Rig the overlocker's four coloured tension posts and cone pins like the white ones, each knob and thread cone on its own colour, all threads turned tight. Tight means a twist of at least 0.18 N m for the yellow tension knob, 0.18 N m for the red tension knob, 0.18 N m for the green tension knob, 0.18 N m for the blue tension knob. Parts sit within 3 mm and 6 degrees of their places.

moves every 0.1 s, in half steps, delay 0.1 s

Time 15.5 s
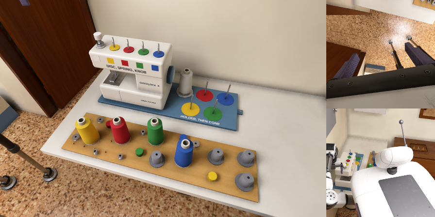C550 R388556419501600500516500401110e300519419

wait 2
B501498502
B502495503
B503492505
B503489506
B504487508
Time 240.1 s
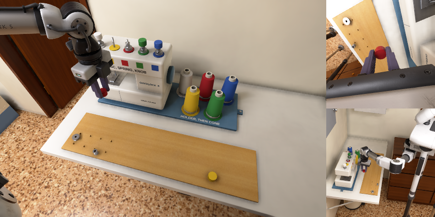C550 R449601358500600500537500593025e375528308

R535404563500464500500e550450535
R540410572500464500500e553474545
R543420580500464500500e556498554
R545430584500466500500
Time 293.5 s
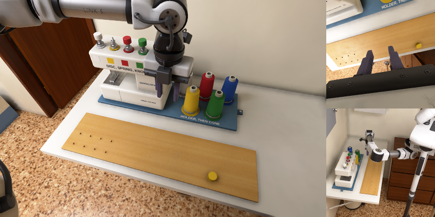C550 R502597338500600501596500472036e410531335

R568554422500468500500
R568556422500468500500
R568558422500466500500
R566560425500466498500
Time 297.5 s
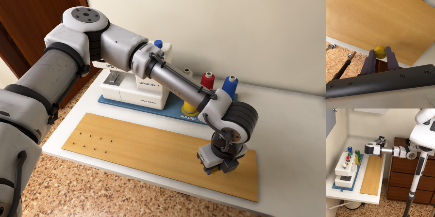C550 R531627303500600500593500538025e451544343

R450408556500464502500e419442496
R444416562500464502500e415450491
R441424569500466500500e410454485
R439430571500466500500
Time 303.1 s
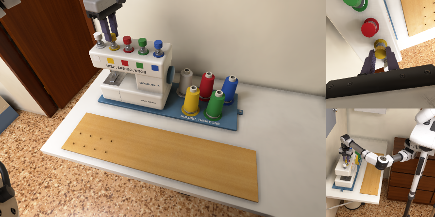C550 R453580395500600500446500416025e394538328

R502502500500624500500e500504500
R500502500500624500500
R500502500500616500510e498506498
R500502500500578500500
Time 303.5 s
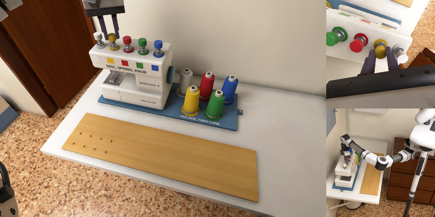C550 R453580395500600500401500486025e395540329

R500502500500536500500
hold
hold
hold
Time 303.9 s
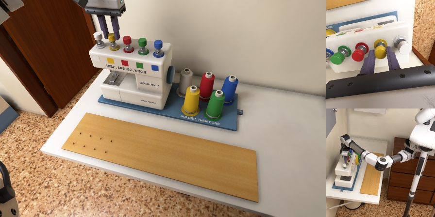C550 R453580395500600500402500522034e395540329

hold
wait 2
R500500498500452500500
R500500498500404500500e500492500
R500500500500378500500
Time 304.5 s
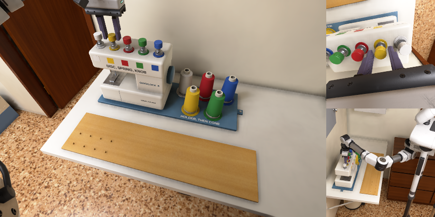C550 R453580395500600500400500502035e394540329

R500498500500376500500e498488496
R500500500500376500500
R500498500500376500500e500490498
R500500500500376500500
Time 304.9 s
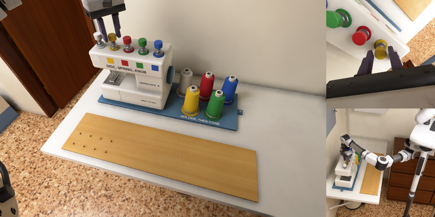C550 R453580395500600500426500433035e394539329

R500500500500376500500e500488498
R500500500500376500500
R500500500500376500500e500488498
R500500500500376500500
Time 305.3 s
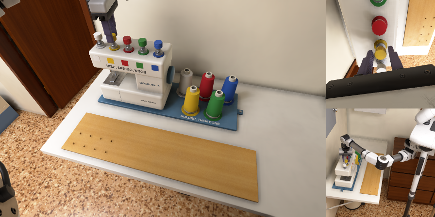C550 R453580395500600500502500400035e394537328

R500500500500376500500e502488500
R500500500500378500500
R500500500500376500500e502484498
R500500500500376500500
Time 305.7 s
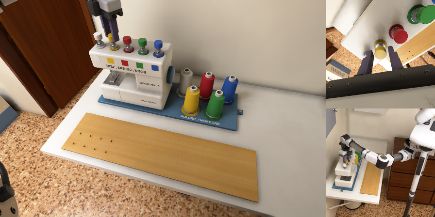C550 R453580395500600500577500436035e394535328

R500498500500376500500e502480496
R500500500500376498500
R500500500500376500500
R500500500500376500500e502484498
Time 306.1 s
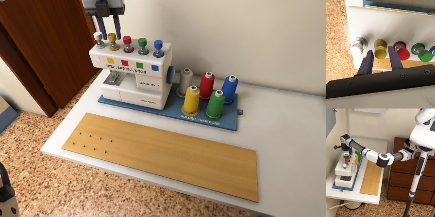C550 R453580395500600500599500517035e394532327

R502500500500376500500
R500500500500376500500e501478494
R500500500500378500500
R500498500500376500500
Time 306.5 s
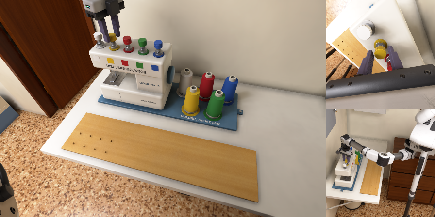C550 R453580395500600500552500586035e395529327

R500500500500384500493e502484496
R500500500500422500500
R500500500500466500500
hold
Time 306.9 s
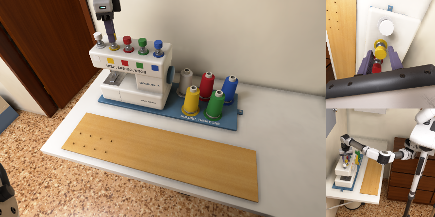C550 R453580395500600500478500597035e395526326

R500500500
R500500500500500500493
hold
R500500500500500500493
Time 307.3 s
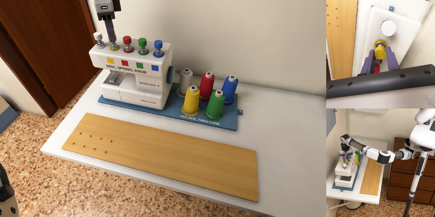C550 R453580395500600500477500597025e395526326

hold
R500500500500500500493
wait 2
R500500500500548500500
R500500500500596500500e496512500
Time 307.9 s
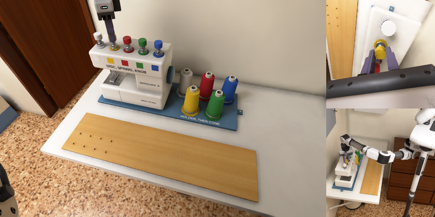C550 R453580395500600500486500599024e395527326

R500500500500622500500
R500500500500622500500e498512502
R500500500500624500500
R500500500500624500500e496518502
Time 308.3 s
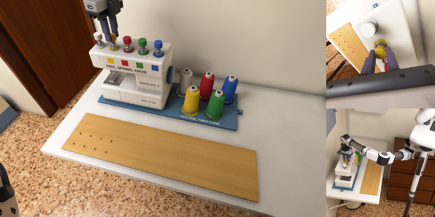C550 R453580395500600500557500582024e395529327

R500500500500624500500e496518502
R500500500500624498500
R500500500500624500500e498514502
R500500500500624500500
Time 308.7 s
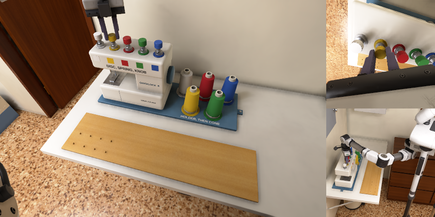C550 R453580395500600500599500511024e394533327

R500500500500624500500e500508502
R500500500500624500500
R500500500500624500500e500508502
R500500500500624500500
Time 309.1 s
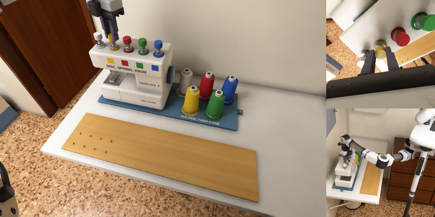C550 R453580395500600500565500424024e394536328

R500500500500624500500e500508502
R500498500500624500500
R500498500500624500500e502508504
R500498500500624500500e502508504
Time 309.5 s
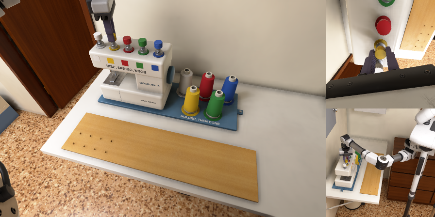C550 R453580395500600500496500400024e394537328

R500498500500624500500e500504500
R500498500500624500500
R500500500500624500500e502508504
R500500500500624500500
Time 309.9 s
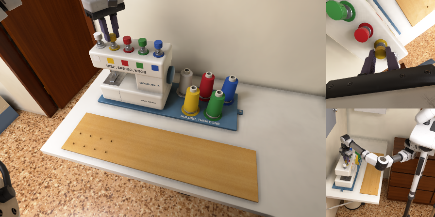C550 R453580395500600500422500438024e394539329

R500498500500624500500e500502500
R500498500500616500510
R500498500500578500500
R500498500500536500500
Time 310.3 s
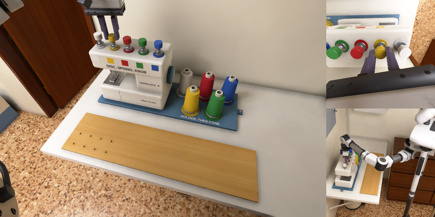C550 R453580395500600500402500518024e395541329

hold
hold
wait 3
R500500498500452500500e500490500
R500500500500404500500
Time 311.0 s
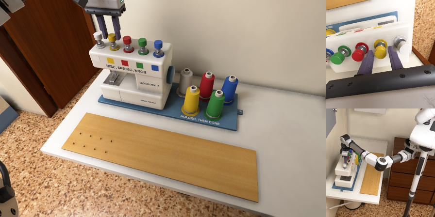C550 R453580395500600500402500522034e395541329

R500500500500378500500e498490496
R500502500500376500500
R500500500500376502500e502490500
R500498500500376500500
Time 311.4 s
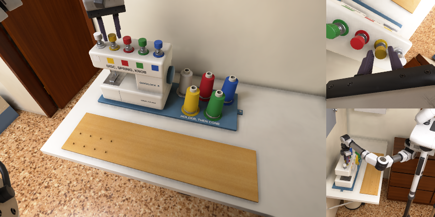C550 R453580395500600500413500451034e394540329

R500500500500376500500e500488498
R500502500500376500500
R500500500500376500500e500488498
R500500500500376500500
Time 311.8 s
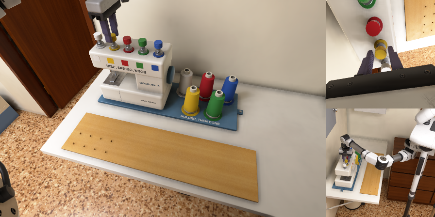C550 R453580395500600500481500402034e394538328

R498500500500376500500e500488498
R500500500500376500500
R500498500500376500500e500486496
R502500500500376500500
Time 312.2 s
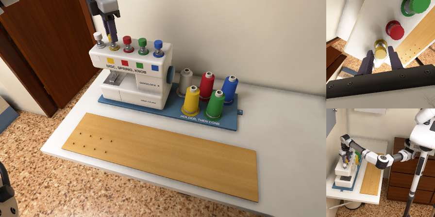C550 R453580395500600500570500428034e394535328

R500500500500376500500e500484496
R500500500500376500500
R500500500500376500500e500484496
R500502500500378500500
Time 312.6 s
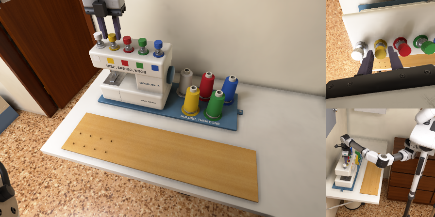C550 R453580395500600500600500496034e394533328

R500500500500378500500e502482496
R500500500500376500500
R500498500500376500500e499480492
R500500500502376500500
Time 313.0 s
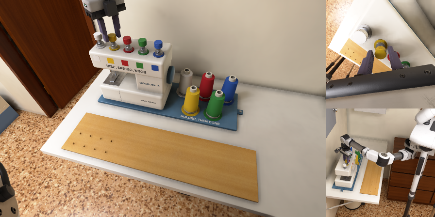C550 R453580395500600500569501572034e395530327

R500500500500376500500e499480492
R500502500500384500493
R500498500500422500500
R500500498500466500500
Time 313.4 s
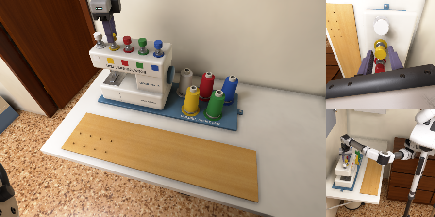C550 R453580395500600500492500600034e395527326

R500500500500492500493
hold
hold
hold
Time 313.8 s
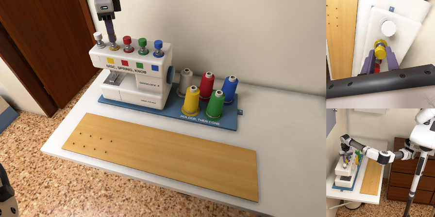C550 R453580395500600500476500597025e395526326

R500500500500500500493
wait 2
R502500500500548500500e498506500
R502500500500596500500
R500500500500622500500e496516502
R500500500500624500500
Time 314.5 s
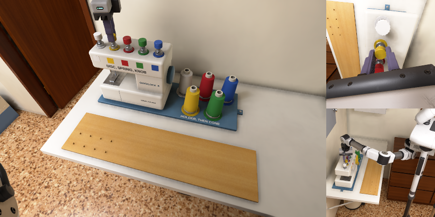C550 R453580395500600500507500600025e395528326

R500500500500624500500e498516504
R500500500498624500500
R500500500498624500500e500514504
R500500500498624500500
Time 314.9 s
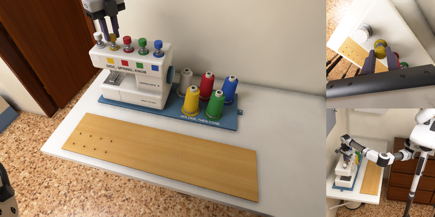C550 R453580395500600500580500560025e394531327

R500500500500624500500e500508502
R500500500500624500500
R500500500500624500500e500510502
R500500500500624500500
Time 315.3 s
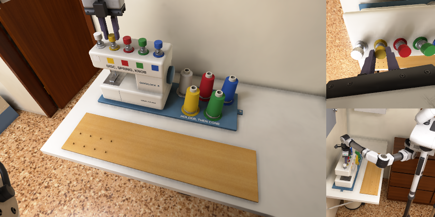C550 R453580395500600500598500479025e394534328

R500500500500624500500e500508502
R500500500500624500500
R500500500500624500500e500508502
R500500500500624500500
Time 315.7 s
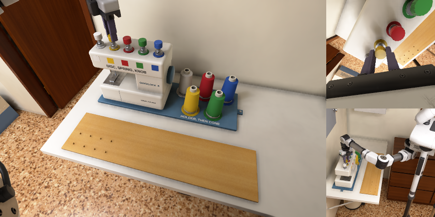C550 R453580395500600500538500408025e394537328

R500500500500624500500e502506504
R500500500500624500500
R500500500500624500500e498506498
R500500500500624500500
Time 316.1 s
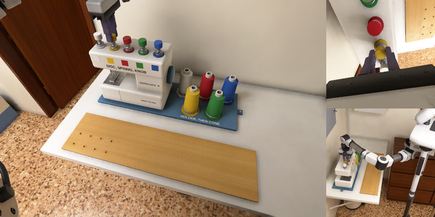C550 R453580395500600500465500406025e394538329

R500500500500624500500e500502500
R500500500500624500500
R500500500500624500500e502504504
R500500500500616500510
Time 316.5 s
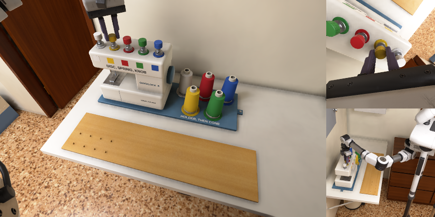C550 R453580395500600500406500466025e394540329

R500500500500578500500
R500500500500534500500
R500500500500508500500
hold
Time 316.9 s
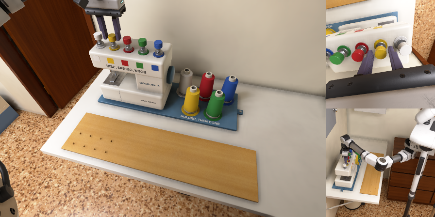C550 R453580395500600500402500521035e395541329

hold
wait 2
R500500500500452500500e498492496
R500500500500404500500
R500500500500378500500e498490496
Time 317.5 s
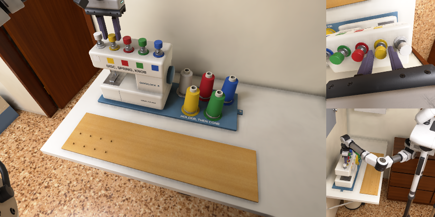C550 R453580395500600500401500512035e394541329

R500500500500378500500
R500500500500376500500e498490496
R500500500500376500500
R500498500500376500500e500490498
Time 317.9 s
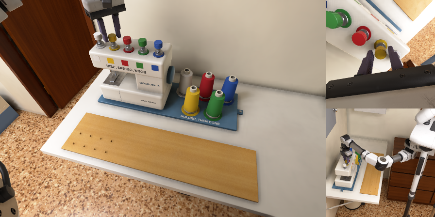C550 R453581395500600500425500433035e394539329

R500500500500376500500
R500500500500376500500e500488498
R500500500500376500500
R500500500500376500500e500488498
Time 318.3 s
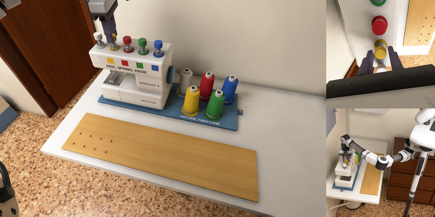C550 R453580395500600500502500400035e394538328

R500500500500376500500
R500500500500376500500e500484496
R500500500500376500500
R500500500500376500500
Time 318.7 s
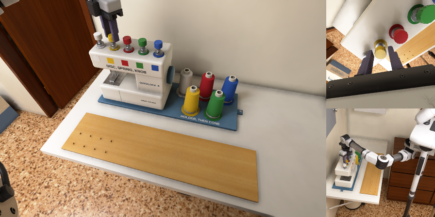C550 R453580395500600500577500436035e394536328

R500500500500376500500e500488496
R500500500500376500500
R500498500500376500500e499482494
R502500500500376498500
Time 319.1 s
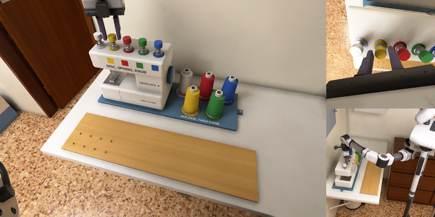C550 R453580395499600500599501517035e394533327

R500500500500376500500e499482494
R500502500500378500500
R500500500500378500500e502480496
R500500500500376500500
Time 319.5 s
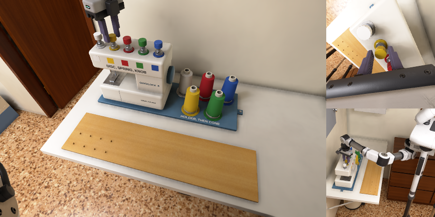C550 R453580395500600500552500585035e395530327

R500498500500382500493
R500500500500422500500e502488496
R500500500500466500500
hold
